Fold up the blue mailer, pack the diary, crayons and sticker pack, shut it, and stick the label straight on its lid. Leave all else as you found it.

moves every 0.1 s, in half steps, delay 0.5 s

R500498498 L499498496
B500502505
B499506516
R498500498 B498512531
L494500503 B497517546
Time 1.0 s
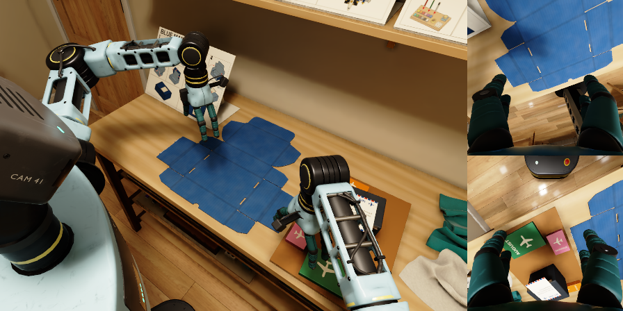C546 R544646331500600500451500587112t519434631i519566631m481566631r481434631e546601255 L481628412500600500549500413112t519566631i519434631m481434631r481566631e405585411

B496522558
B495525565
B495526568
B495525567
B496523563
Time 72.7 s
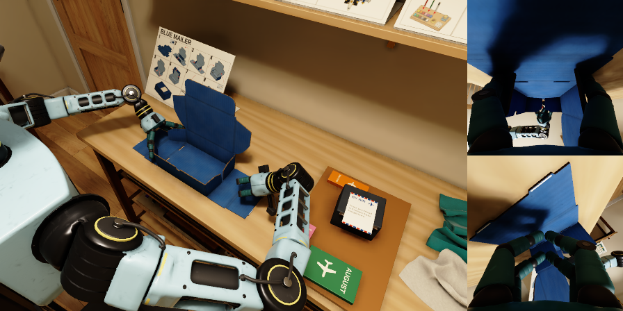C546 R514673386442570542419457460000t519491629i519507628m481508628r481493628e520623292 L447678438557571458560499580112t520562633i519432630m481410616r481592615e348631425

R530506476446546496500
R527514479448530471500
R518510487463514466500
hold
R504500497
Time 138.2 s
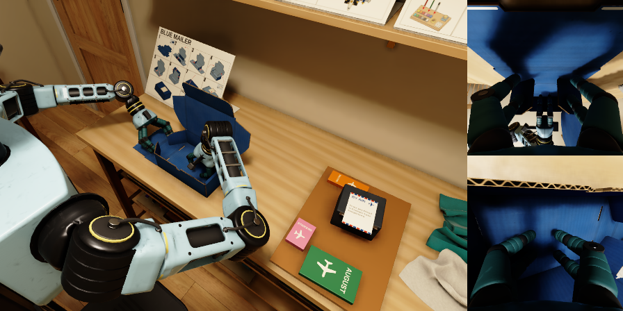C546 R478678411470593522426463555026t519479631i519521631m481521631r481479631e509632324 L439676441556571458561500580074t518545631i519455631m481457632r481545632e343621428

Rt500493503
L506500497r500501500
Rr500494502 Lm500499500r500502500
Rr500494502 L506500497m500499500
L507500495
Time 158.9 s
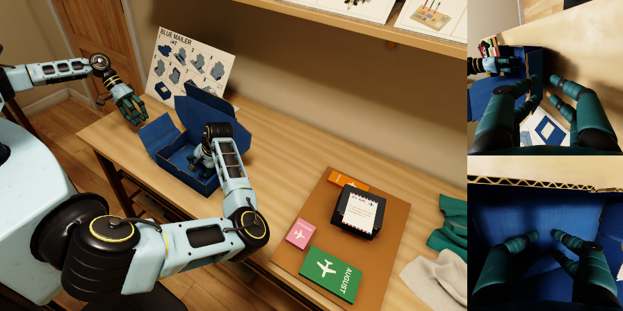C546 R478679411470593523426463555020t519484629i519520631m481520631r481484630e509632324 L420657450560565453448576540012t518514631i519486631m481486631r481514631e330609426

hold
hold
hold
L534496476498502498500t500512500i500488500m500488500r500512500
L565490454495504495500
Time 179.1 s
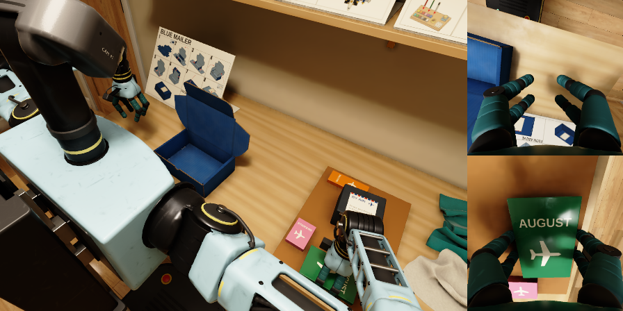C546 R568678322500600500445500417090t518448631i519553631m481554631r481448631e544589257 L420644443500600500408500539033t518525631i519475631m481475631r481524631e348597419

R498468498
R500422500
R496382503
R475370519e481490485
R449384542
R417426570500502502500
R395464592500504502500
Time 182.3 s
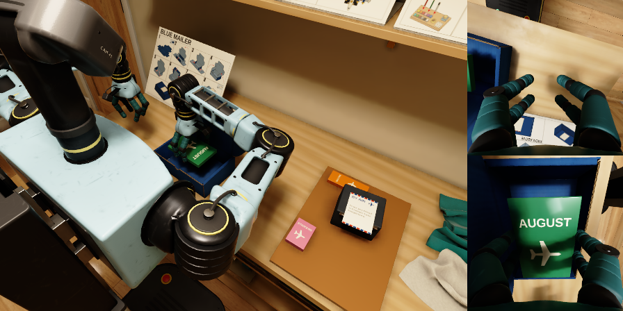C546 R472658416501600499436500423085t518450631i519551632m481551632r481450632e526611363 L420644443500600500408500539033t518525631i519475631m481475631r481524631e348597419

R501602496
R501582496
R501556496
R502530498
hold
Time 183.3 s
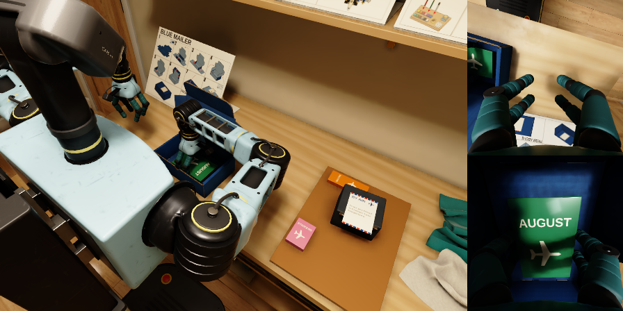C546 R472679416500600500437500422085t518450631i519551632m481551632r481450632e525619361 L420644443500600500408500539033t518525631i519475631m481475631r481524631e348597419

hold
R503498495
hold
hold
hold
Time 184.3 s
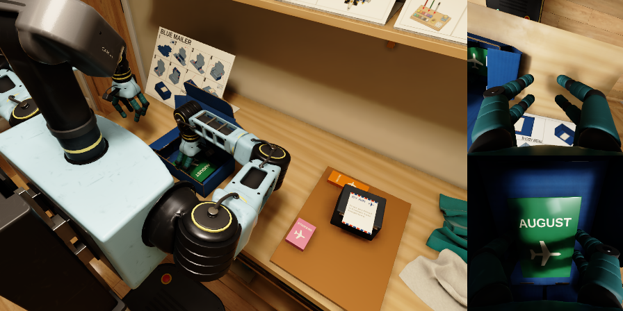C546 R472680416500600500437500422086t518449632i519551632m481551632r481450632e525620360 L420644443500600500408500539033t518525631i519475631m481475631r481524631e348597419

Rt500496500i500505500m500505500r500496500
R500498498t500496500i500503500
Ri500502500m500502500r500497500
Rt500498500i500502500
Rm500501500r500498500
Ri500501499r500498499
hold
R502496498
R502490498
R502482498
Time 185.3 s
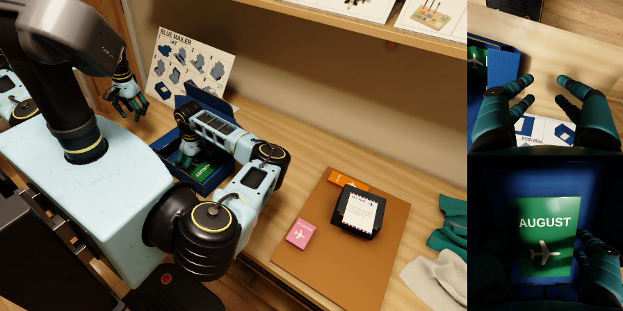C546 R472680416500600500437500422097t518443631i519556632m481557632r481444632e525620360 L420644443500600500408500539033t518525631i519475631m481475631r481524631e348597419

R500464498
R499438496
R499412496
R502392498
R502402498
R499436496
hold
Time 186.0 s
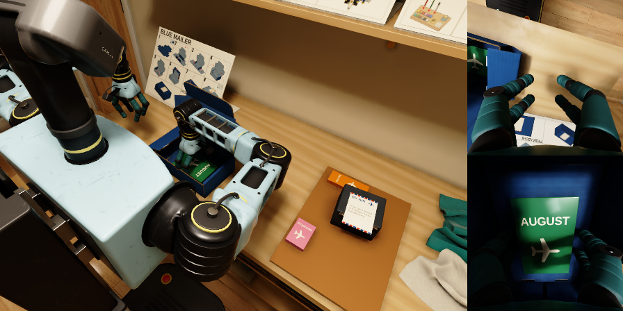C546 R472677416500600500437500422099t518442631i519557631m481558631r481442631e525619361 L420644443500600500408500539033t518525631i519475631m481475631r481524631e348597419

hold
hold
hold
R500528498t500499499i500502500m500501499r500499500
R499560496
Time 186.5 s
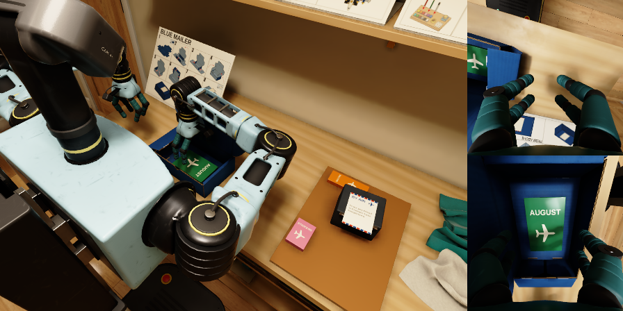C546 R472659416500600500437500422099t518442631i519557631m481558631r481442631e527611362 L420644443500600500408500539033t518525631i519475631m481475631r481524631e348597419

R499592496t500499500i500501500m500501500
R499604496
R500592498
R499570496
R499540496
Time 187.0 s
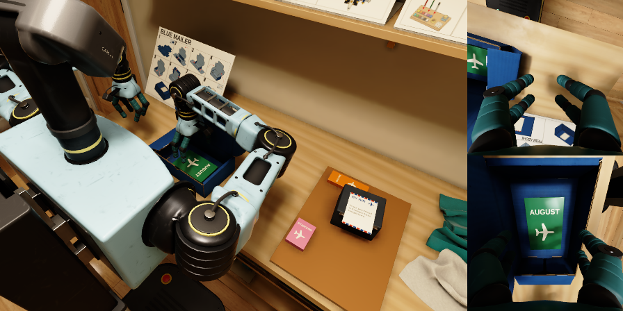C546 R472659416500600500437500422100t518442631i519558631m481558631r481442631e526611362 L420644443500600500408500539033t518525631i519475631m481475631r481524631e348597419

hold
hold
hold
hold
Rt500512500i500488500m500489500r500512500
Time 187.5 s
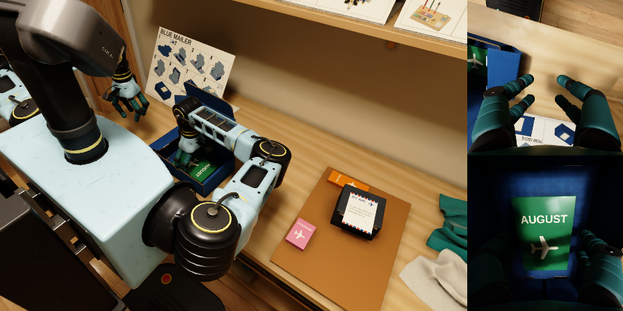C546 R472676416500600499437499422102t518441631i519559631m481559631r481441631e525618361 L420644443500600500408500539033t518525631i519475631m481475631r481524631e348597419

hold
Rt500505500i500497500m500496500r500504500
Rt500502500i500493501m500494501r500506501
Rt500508501i500483501m500485501r500514501
Rt500514501i500476501m500478501r500522501
hold
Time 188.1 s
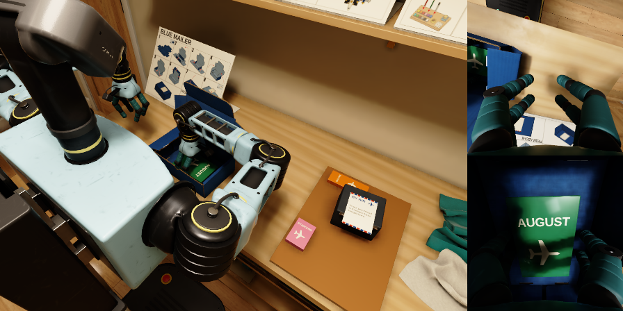C546 R472680416500600500437500422101t518441631i519559631m481559631r481441631e525619361 L420644443500600500408500539033t518525631i519475631m481475631r481524631e348597419

hold
R502488498i500479500
R502474498
R502448498
R500426498
R500400498
R504390491
R537412457e545474480
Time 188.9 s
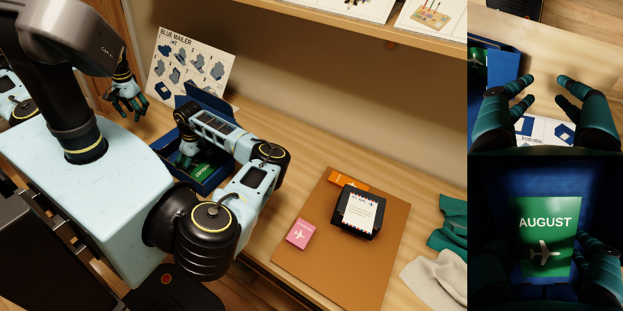C546 R472679416500600500437500422085t518450631i519550631m481550632r481450632e525619361 L420644443500600500408500539033t518525631i519475631m481475631r481524631e348597419

R572444418e583494444
R599470386500498500500
R611482374
R613486370498498498500
R613486372
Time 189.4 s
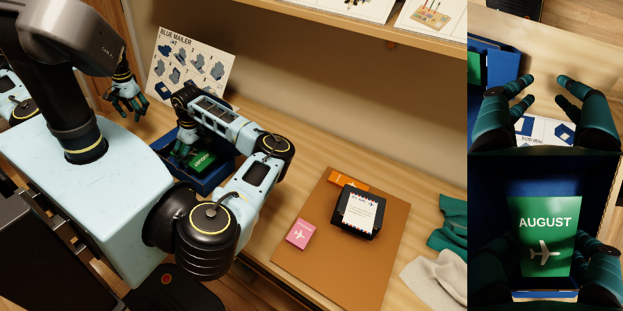C546 R472666416500600500437500422085t518450631i519550631m481550632r481450632e527613362 L420644443500600500408500539033t518525631i519475631m481475631r481524631e348597419

R616490375496496499500
R620492379
R623494380496496499500
R625494380498496498500
R625494382
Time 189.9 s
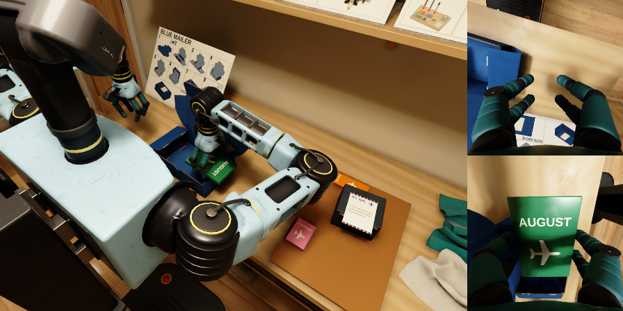C546 R490656395499600502438501422085t518450631i519550631m481550632r481450632e547612344 L420644443500600500408500539033t518525631i519475631m481475631r481524631e348597419

R625494382498496498500
R625494382496496499500
R625494384498496498500
R625494384498496498500
R625494384498496498500
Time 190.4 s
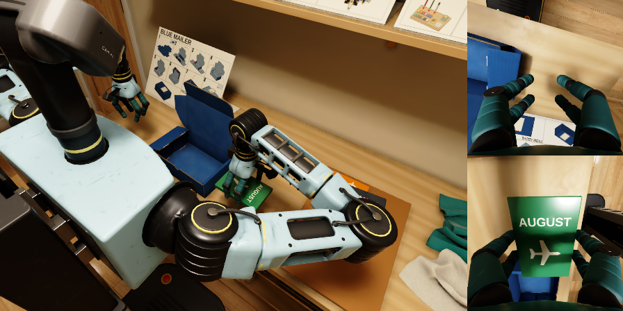C546 R512654373499600501440501420085t518450631i519550631m481550632r481450632e561609309 L420644443500600500408500539033t518525631i519475631m481475631r481524631e348597419

R625492382498496498500e421456388
R622498386500496498500
R608526399
R587564417500498498500
R555606447
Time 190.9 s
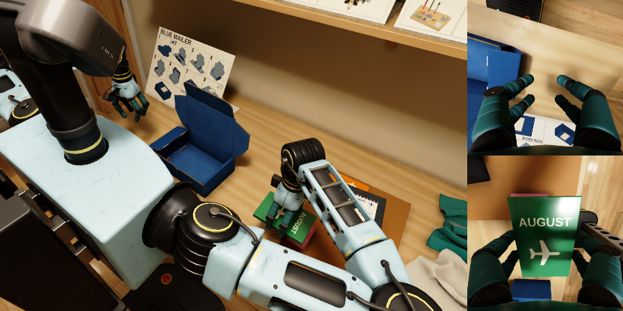C546 R541653347499600501442500418085t518450631i519550631m481550632r481450632e555599271 L420644443500600500408500539033t518525631i519475631m481475631r481524631e348597419

R527632471
R508612488
R499574494
R497538496500500498500
R498518498
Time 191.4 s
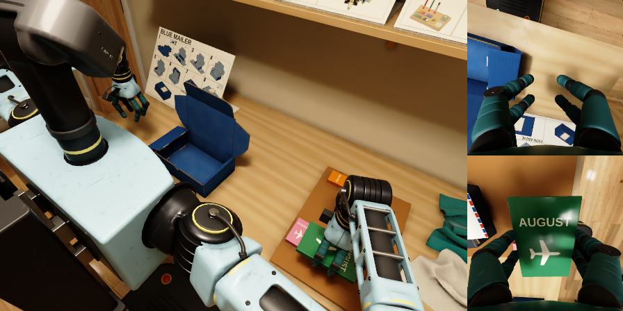C546 R565656325499600501444500417085t518450631i519550631m481550632r481450632e541591253 L420644443500600500408500539033t518525631i519475631m481475631r481524631e348597419

R498508498
hold
hold
hold
hold
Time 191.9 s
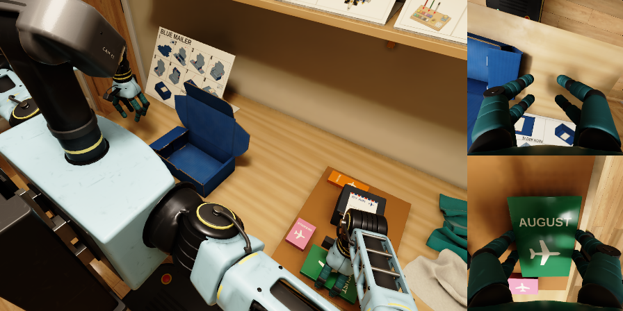C546 R569676322499600500445500417085t518450631i519550631m481550632r481450632e543592255 L420644443500600500408500539033t518525631i519475631m481475631r481524631e348597419

hold
R498498500
R496500501
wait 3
Rt500510501i500484501m500485501r500515501
Rt500503501i500495501m500495501r500505501
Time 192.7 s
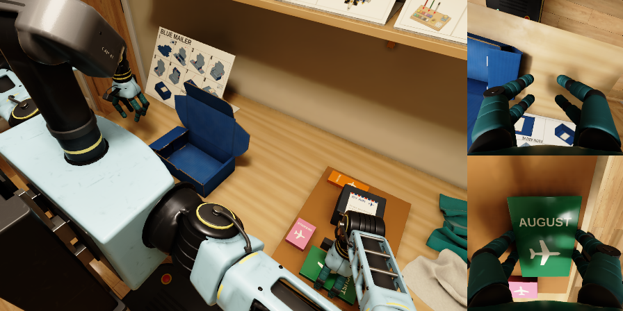C546 R568677322500600500445500417085t518450631i519550631m481550632r481450632e543592256 L420644443500600500408500539033t518525631i519475631m481475631r481524631e348597419

Rt500499500i500501500m500501500r500499500
Rt500497500i500503500m500503500r500497500
Rt500495500i500505500m500505500r500495500
Rt500491500i500509500m500509500r500491500
Rt500494500i500507500m500506500r500493500
Ri500504500
hold
R500498500
hold
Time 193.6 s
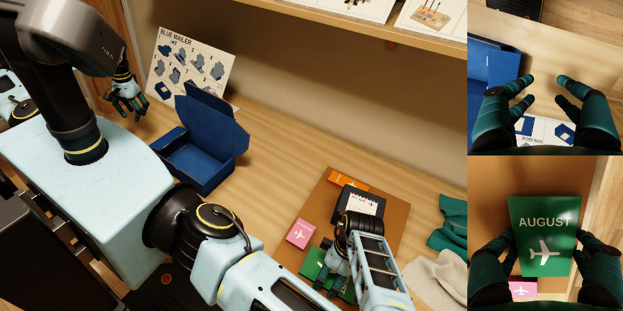C546 R568677322500600500445500417094t518445632i519555631m481555632r481445632e544592256 L420644443500600500408500539033t518525631i519475631m481475631r481524631e348597419

R500496500
R500494498
R498486498
R498474498
R498446498
R500416498
R500394498e478494480
R498390498e480496481
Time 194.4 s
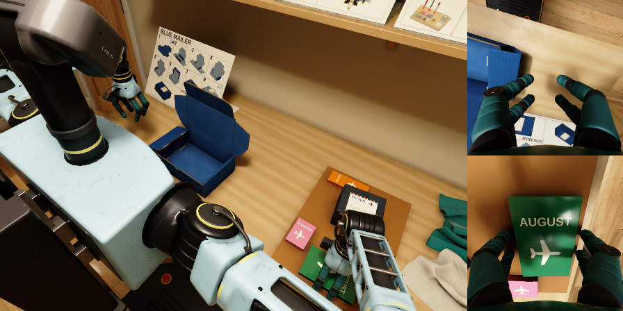C546 R568677322500600500445500417105t518440631i519560631m481560632r481439632e544592256 L420644443500600500408500539033t518525631i519475631m481475631r481524631e348597419

R498420498e488500488
R498456498e495500495
Re500504498
hold
hold
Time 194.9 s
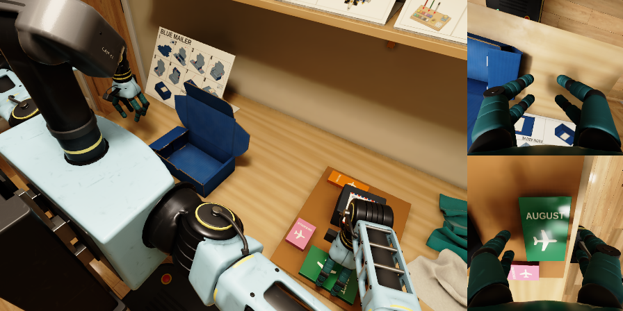C546 R568665322500600500445500417105t518440631i519560631m481560632r481439632e540590253 L420644443500600500408500539033t518525631i519475631m481475631r481524631e348597419

hold
hold
B497503499
B489510498
B479520496
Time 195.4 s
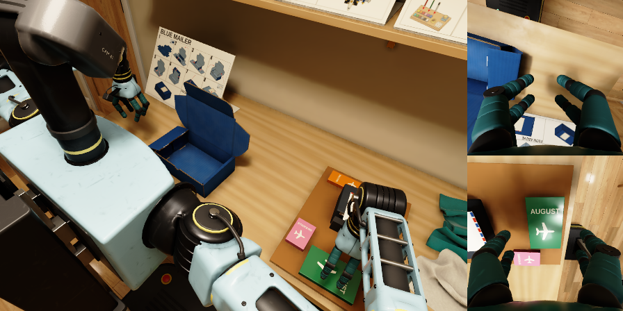C546 R568655322500600500445500417104t518440631i519560631m481560632r481439632e539591252 L420644443500600500408500539033t518525631i519475631m481475631r481524631e348597419

B470530494
B463537493
B460539493
B461538493
B465534493
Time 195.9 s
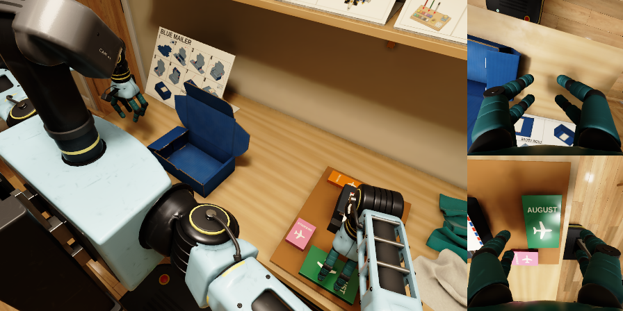C546 R565656321499600500444500417104t518440631i519560631m481560632r481439632e536591251 L418644442499600500408499539033t518525631i519475631m481475631r481524631e345597419

B472527495
B483517497
B493507499
hold
hold
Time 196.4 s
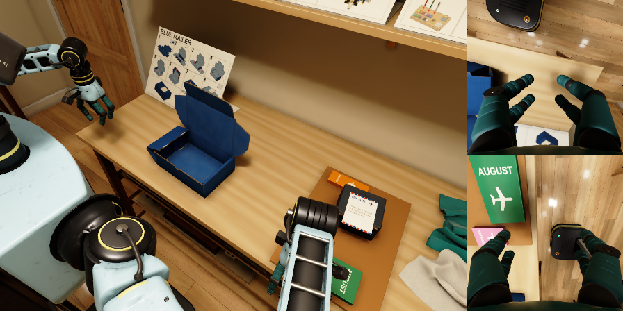C546 R535654313500600500442500418104t518440631i519560631m481560632r481439632e507591244 L391644438500600500409500542033t518525631i519475631m481475631r481524631e321597417

hold
hold
hold
R498500498 L498502498
R500508500e500508500 L500506500e500508500
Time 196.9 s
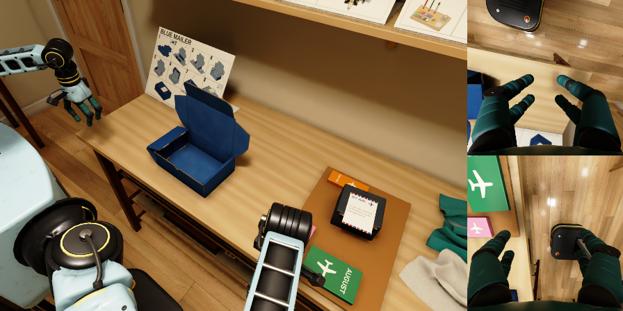C546 R526654310500600500442500419104t518440631i519560631m481560632r481439632e495591241 L383644437500600500409500542033t518525631i519475631m481475631r481524631e310597416

R500516498e500516500 L500514498e500516500
R500524498e500526500 L498524498e500526500
R498532498e500534500 L498532498e500534500
R498542498e500544500 L498542498e500544500
R498550498e500550500 L500550500e500550500
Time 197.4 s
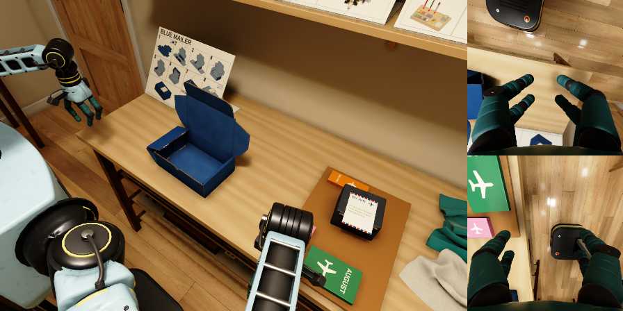C546 R527655310500600500442500419104t518440631i519560631m481560632r481439632e495591241 L384644437500600500409500542033t518525631i519475631m481475631r481524631e311597416

R500558498e500554500 L500560498e500554500
R500564498e502554502 L500564498e500554500
R498560498e502552502 L498560498e500554500
R498556498e500552500 L498556498e500554500
R498552498e500554500 L498552498e500554500
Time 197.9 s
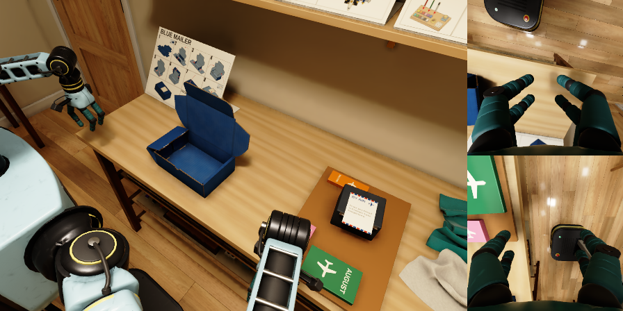C546 R527661310500600500442500419104t518440631i519560631m481560632r481439632e495596241 L384651437500600500409500542033t518525631i519475631m481475631r481524631e311602416

R498552500e500554500 L500552498e500554500
R500554500e500554500 L500554500e500554500
R500552500e500554500 L500552500e500554500
R500552498e500554500 L498552498e500554500
R498556498t500502500i500498500m500499500r500502500e500556500 L498552498e500554500
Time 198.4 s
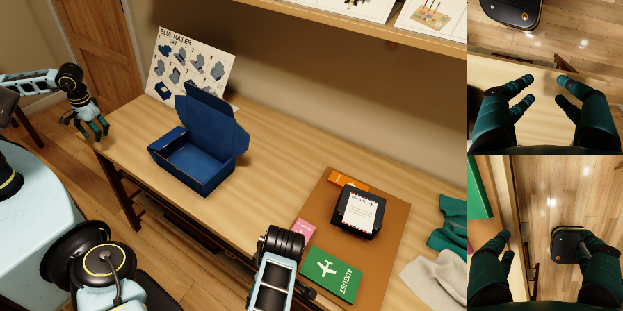C546 R527673310500600500442500419104t518440631i519560631m481560632r481439632e495607242 L384662437500600500409500542033t518525631i519475631m481475631r481524631e310614416

R500572500t500507502i500492502m500493502r500509503e509558506 L502554500e500556500
R502584502t500511503i500489502m500489502r500514504e519562513 L509554503e500556500
R511506504498500502500i500490502 L511488504e500494500
R508506501m500493501r500514504
R506506499493500505500r500513503 L504494499
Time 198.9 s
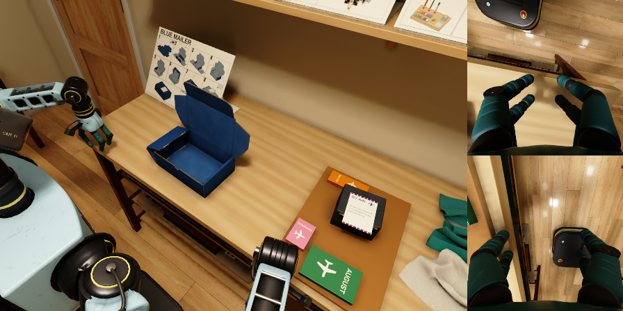C546 R526682310503600503441504419107t519438630i519560631m481560632r481437630e494618241 L383675437500600500409500542033t518525631i519475631m481475631r481524631e311625416

R501508496
hold
R492504514495512507500t500512501i500488500m500489500r500519502 L508496499497500496500t500501500i500499500m500499500r500502500
R472490556499536514500t500523501i500471498m500472498r500536500 L525488502489504484500
R451474602504562520500t500533498i500458492m500458492r500550494 L542480505482506471500
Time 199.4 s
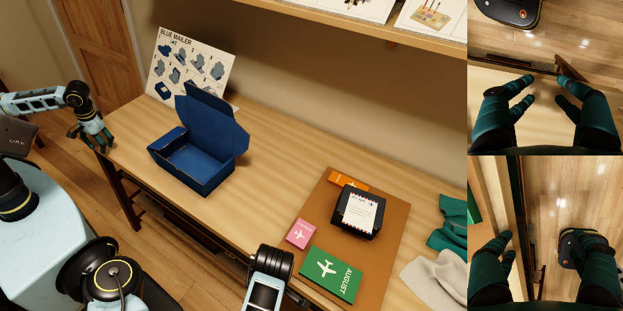C546 R527683311507599509442512420090t518443632i519549634m481549634r481443632e490621238 L383677437500600500409500542033t518525631i519475631m481475631r481524631e311629416

R436462631508578523500t500530495i500463488m500462488r500546489 L550476507477508462500i500499500
R433452644510584523500t500538485i500460476m500459476r500545475 L552476509476506460500
R431448647512586522500t500503500i500510502m500510502r500492501 L552476507476506458500
R431448645512586522500t500493504i500520508r500485505 L552474505476508458500
R429448645514586522500 L554474504476508458500
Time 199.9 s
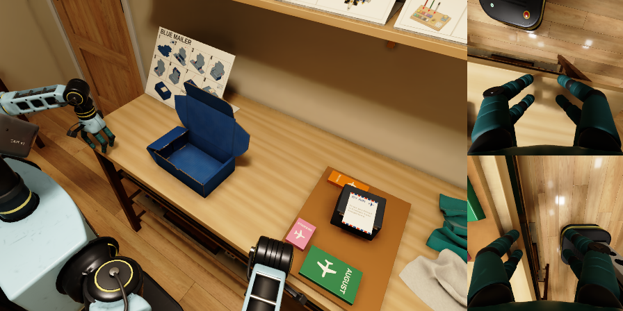C546 R525681316504600508432509427056t519459633i519531634m481532634r481462634e493622240 L386676437505600497410506543035t518526631i519475631m481474631r481526631e311628416

R444458616511570516500r500492503 L542480505479506465500
R466474569508542511500 L525488504
Re509500525
R495496505
hold
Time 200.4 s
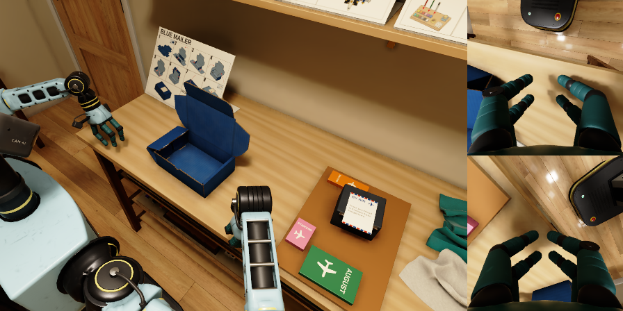C546 R512672346496599516402499479017t519481630i519515629m481516629r481484629e511629260 L397670438531592478419538544036t518526631i519474631m481474631r481526631e311628417

hold
hold
R496492509501506496500 L502498500500500498500
R489482526501514494500 L506496499497500492500
R469468567504536499500 L521490502491502481500
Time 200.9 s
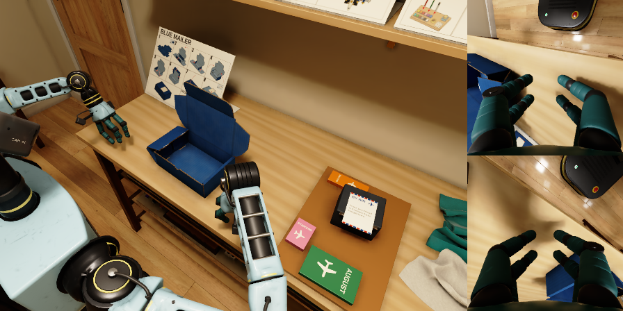C546 R506667358495598521400494504026t519479631i519521631m481521631r481479631e517632273 L402668439542586471425551542036t518526631i519474631m481474631r481526631e312628418

R452458604508560509500 L536486506482506471500
R436454631511576514500 L548484506477508464500
R428454641513578516500 L556486504476508460500
R416464639510562512500 L561490501476506458500
R405480635508542511500 L564498496476506458500
R403510627507520515500 L570506493474506458500
